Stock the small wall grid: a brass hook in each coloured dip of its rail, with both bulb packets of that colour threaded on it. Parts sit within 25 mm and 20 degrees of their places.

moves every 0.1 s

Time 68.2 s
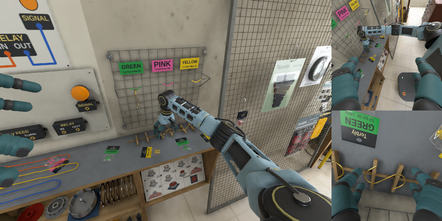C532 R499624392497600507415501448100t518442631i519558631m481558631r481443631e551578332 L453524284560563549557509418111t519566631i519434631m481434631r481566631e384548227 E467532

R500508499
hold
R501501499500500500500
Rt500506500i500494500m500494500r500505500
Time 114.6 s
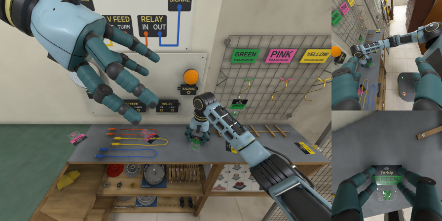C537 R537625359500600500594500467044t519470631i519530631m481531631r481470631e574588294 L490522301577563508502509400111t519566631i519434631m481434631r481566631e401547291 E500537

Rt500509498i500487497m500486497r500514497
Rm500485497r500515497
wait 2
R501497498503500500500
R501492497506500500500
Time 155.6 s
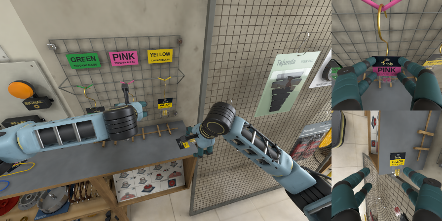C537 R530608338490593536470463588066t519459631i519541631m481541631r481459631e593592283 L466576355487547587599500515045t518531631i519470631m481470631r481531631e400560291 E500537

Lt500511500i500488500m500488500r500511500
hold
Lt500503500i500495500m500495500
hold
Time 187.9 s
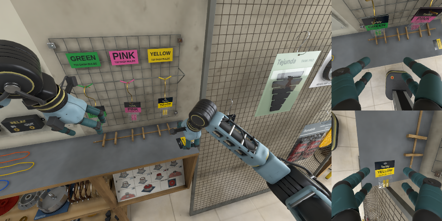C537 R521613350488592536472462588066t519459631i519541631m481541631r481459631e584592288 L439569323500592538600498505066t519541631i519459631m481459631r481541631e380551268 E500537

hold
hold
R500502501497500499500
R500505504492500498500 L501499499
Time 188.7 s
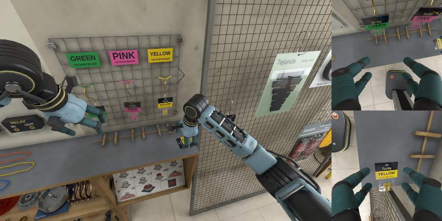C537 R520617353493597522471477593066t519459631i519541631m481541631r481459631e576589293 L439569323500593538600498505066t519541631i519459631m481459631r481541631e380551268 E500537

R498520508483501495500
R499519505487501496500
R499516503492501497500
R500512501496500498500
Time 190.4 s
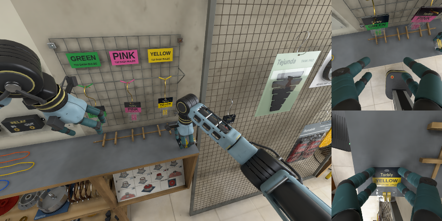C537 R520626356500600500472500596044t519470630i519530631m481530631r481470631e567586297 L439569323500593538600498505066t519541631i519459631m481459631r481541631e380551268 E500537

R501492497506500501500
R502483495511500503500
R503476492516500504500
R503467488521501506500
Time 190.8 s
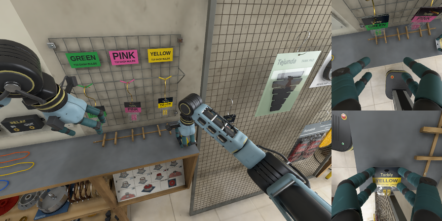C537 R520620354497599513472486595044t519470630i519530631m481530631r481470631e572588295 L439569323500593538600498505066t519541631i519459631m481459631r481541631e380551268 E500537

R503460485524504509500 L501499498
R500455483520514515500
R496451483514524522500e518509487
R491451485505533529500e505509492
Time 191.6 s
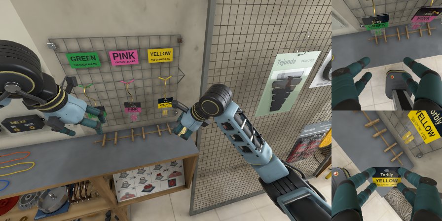C537 R514591347468584543547474584044t519470630i519530631m481530631r481470631e579594289 L439569323500593538600498505066t519541631i519459631m481459631r481541631e380551268 E500537

R477455490503542534500
R475457493508539531500
R475459497512536528500
R477464505512529524500
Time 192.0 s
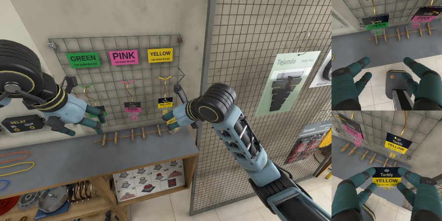C537 R507579345465571561581489558044t519470630i519530631m481530631r481470631e573596290 L439569323500593538600498505066t519541631i519459631m481459631r481541631e380551268 E500537

R480469511511522519500
R486477515508514513500
R491484514
R496491510
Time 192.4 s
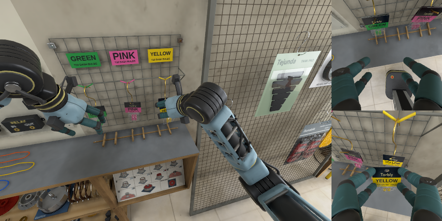C537 R501570350468558575592499540044t519470630i519530631m481530631r481470631e567595292 L439569323500593538600498505066t519541631i519459631m481459631r481541631e380551268 E500537

hold
hold
hold
hold
R501498501
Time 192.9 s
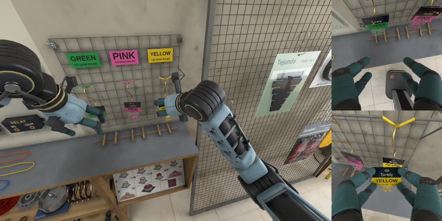C537 R501569351468558575592500540044t519470630i519530631m481530631r481470631e566595292 L439569323500593538600498505066t519541631i519459631m481459631r481541631e380551268 E500537

R500497504499500500500
R499495508
R499495511498500499500
R499498514
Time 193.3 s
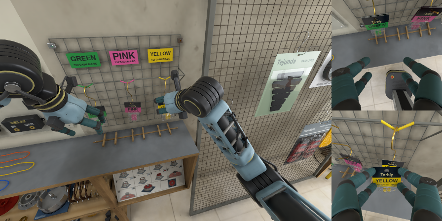C537 R500568353468558575592500540044t519470630i519530631m481530631r481470631e565593293 L439569323500593538600498505066t519541631i519459631m481459631r481541631e380551268 E500537

R500502515
R501507515502499501500
R503511514504499502500
R506513512506500503500
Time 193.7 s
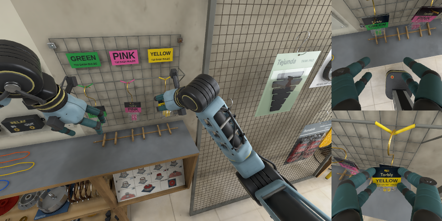C537 R500570359467558574592500540044t519470630i519530631m481530631r481470631e565593293 L439569323500593538600498505066t519541631i519459631m481459631r481541631e380551268 E500537

R507512510507500503500
R506511508508500503500
R504509507508500503500
R501507505507500503500
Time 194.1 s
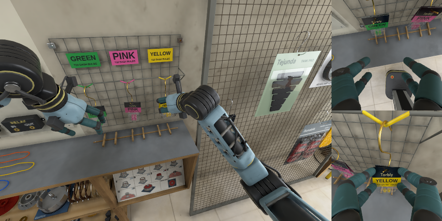C537 R502574362466551579592500540044t519470630i519530631m481530631r481470631e568598290 L439569323500593538600498505066t519541631i519459631m481459631r481541631e380551268 E500537

R500505503505500502500
R500503501
hold
hold
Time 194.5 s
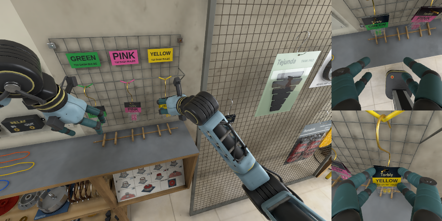C537 R502575364465547581592499540044t519470630i519530631m481530631r481470631e569600288 L439569323500593538600498505066t519541631i519459631m481459631r481541631e380551268 E500537

hold
Rt500507499i500489498m500488498r500511498
Rt499500500i500498500m500497500r500502500
Rt500492501i500507501m500507501r500493501
Rt500489500i500511500m500511500r500489500
Rt500490500i500511500m500512500r500489500
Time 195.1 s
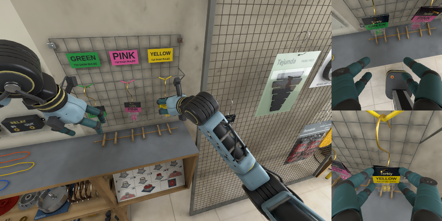C537 R502575364465547581592499540055t519464631i519535631m481534631r481465631e569600288 L439569323500593538600498505066t519541631i519459631m481459631r481541631e380551268 E500537

Rt500495500m500507500r500493500
Ri500503500m500503500r500497500
hold
hold
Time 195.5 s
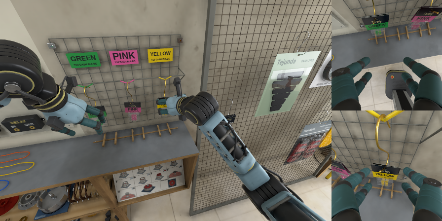C537 R502575364465547581592499540066t519459631i519541631m481541631r481459631e569600288 L439569323500593538600498505066t519541631i519459631m481459631r481541631e380551268 E500537

hold
hold
hold
hold
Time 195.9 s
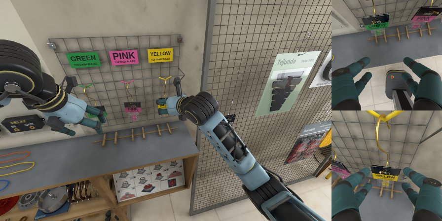C537 R502575364465547581592499540066t519459631i519541631m481541631r481459631e569600288 L439569323500593538600498505066t519541631i519459631m481459631r481541631e380551268 E500537

hold
hold
R504496491e505499499
R505493482501500501500e508501497
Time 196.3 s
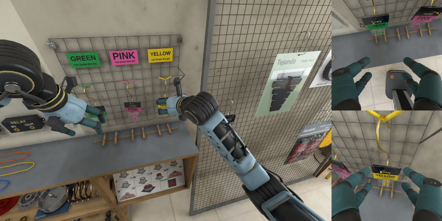C537 R502575363465547581592499540066t519459631i519541631m481541631r481459631e569600288 L439569323500593538600498505066t519541631i519459631m481459631r481541631e380551268 E500537

R502494467503500501500e509507492
R498499457505500502500e507514486
R499505457e508516483
R505509464501500501500e511513484
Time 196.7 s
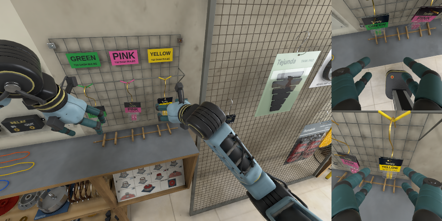C537 R502574352464543583592499540066t519459631i519541631m481541631r481459631e572603284 L439569323500593538600498505066t519541631i519459631m481459631r481541631e380551268 E500537

R514505479498500499500
R520500490496500498500
R517497497496500499500
R510497499
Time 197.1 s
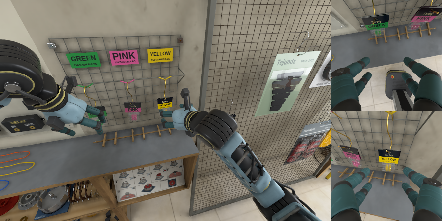C537 R506575347464546582592499540066t519459631i519541631m481541631r481459631e576604282 L439569323500593538600498505066t519541631i519459631m481459631r481541631e380551268 E500537

hold
hold
hold
hold
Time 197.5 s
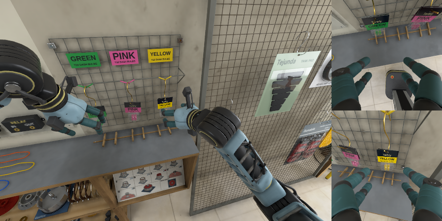C537 R507575347464547581592500540066t519459631i519541631m481541631r481459631e576604282 L439569323500593538600498505066t519541631i519459631m481459631r481541631e380551268 E500537

hold
hold
hold
hold
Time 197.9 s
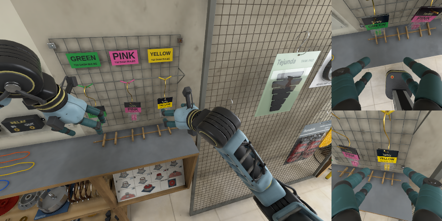C537 R507575347465547581592500540066t519459631i519541631m481541631r481459631e576604282 L439569323500593538600498505066t519541631i519459631m481459631r481541631e380551268 E500537

hold
hold
hold
hold
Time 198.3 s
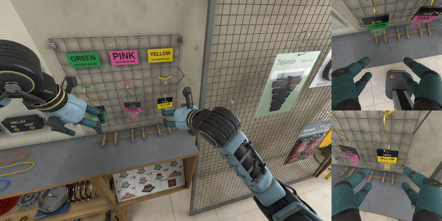C537 R507575347465547581592500540066t519459631i519541631m481541631r481459631e576604282 L439569323500593538600498505066t519541631i519459631m481459631r481541631e380551268 E500537

done
